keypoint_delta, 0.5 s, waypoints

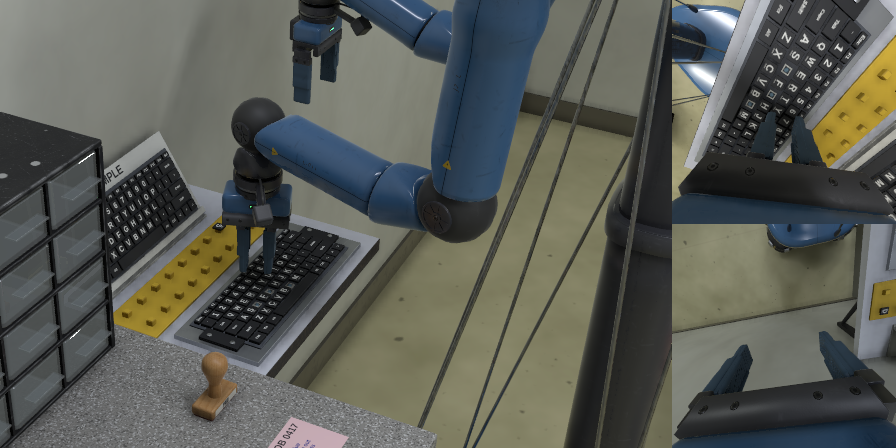R 5 805 1781, 0 100 0, -42 0 -91, 94. L -71 909 1375, 0 100 0, -100 0 5, 25. Base. Camera 952, 3 52 85, 100 -5 0

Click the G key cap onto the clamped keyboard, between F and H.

R499501501501499499501499499 L448500608515499464486499534 B500500500
